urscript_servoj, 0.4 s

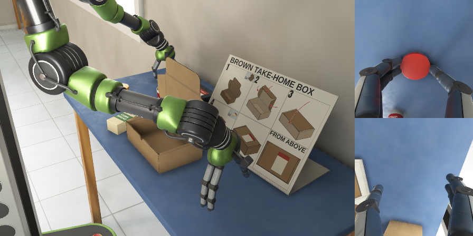R joints 36 6 78 43 -64 101, 502 -440 919, 12 -4 -99, -88 -47 -9, 126, tips 0 -75 146, 12 74 147, -12 74 147. L joints 32 29 29 44 -33 111, 562 476 837, -1 0 -100, 100 -8 -1, 56, tips 0 41 145, 12 -32 147, -12 -33 147. Torso joints 839. Base. Camera 196 -1121 1528, 22 84 -49, 97 -26 -1
servoj([0.6333, 0.1016, 1.3555, 0.7450, -1.1094, 1.7677]) # right
rq_move(0) # right
set_thumb([0.000, -0.075, 0.146]) # right
set_index([0.012, 0.074, 0.147]) # right
set_middle([-0.012, 0.074, 0.147]) # right
servoj([0.5625, 0.5091, 0.5131, 0.7641, -0.5754, 1.9430]) # left
rq_move(142) # left
set_thumb([0.000, 0.041, 0.145]) # left
set_index([0.012, -0.032, 0.147]) # left
set_middle([-0.012, -0.033, 0.147]) # left
set_torso([0.839])
set_base([0.000, 0.000, 0.0000])

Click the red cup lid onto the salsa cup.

servoj([0.6344, 0.1005, 1.3573, 0.7456, -1.1106, 1.7671]) # right
servoj([0.5340, 0.3417, 0.9154, 0.6247, -0.8261, 2.0576]) # left
rq_move(172) # left
set_thumb([0.000, 0.030, 0.144]) # left
set_index([0.012, -0.025, 0.146]) # left
set_middle([-0.012, -0.025, 0.146]) # left
